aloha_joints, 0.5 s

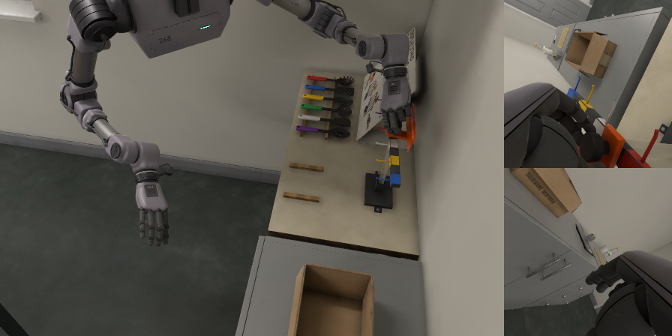R joints -30 15 125 155 42 -162, 368 -283 115, 33 -40 -85, 94 4 35, 96, tips 15 -12 123, 26 105 124, 5 106 125, -16 106 122, -40 102 103. L joints 4 54 113 62 -63 -46, 516 444 289, 36 26 -90, -56 83 1, 30, tips 15 -27 124, 23 -74 125, 5 -69 125, -11 -40 59, -27 -38 55. Torso joints 577. Base. Camera 1154 -419 1148, -60 35 -72, 51 86 -1
[0.071, 0.948, 1.968, 1.085, -1.107, -0.806, 0.31, 0.015, -0.027, 0.124, 0.023, -0.074, 0.125, 0.005, -0.069, 0.125, -0.011, -0.040, 0.059, -0.027, -0.038, 0.055, -0.522, 0.264, 2.183, 2.705, 0.736, -2.825, 1.00, 0.015, -0.012, 0.123, 0.026, 0.105, 0.124, 0.005, 0.106, 0.125, -0.016, 0.106, 0.122, -0.040, 0.102, 0.103, 0.577, 0.000, 0.000, 0.000]

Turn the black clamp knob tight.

[0.216, 0.419, 1.992, 0.086, -1.491, -0.211, 0.28, 0.015, -0.026, 0.124, 0.023, -0.068, 0.125, 0.005, -0.066, 0.125, -0.011, -0.040, 0.066, -0.027, -0.037, 0.060, -0.525, 0.256, 2.183, 2.702, 0.732, -2.829, 1.00, 0.015, -0.012, 0.123, 0.026, 0.105, 0.124, 0.005, 0.106, 0.125, -0.016, 0.106, 0.122, -0.040, 0.102, 0.103, 0.577, 0.000, 0.000, 0.000]
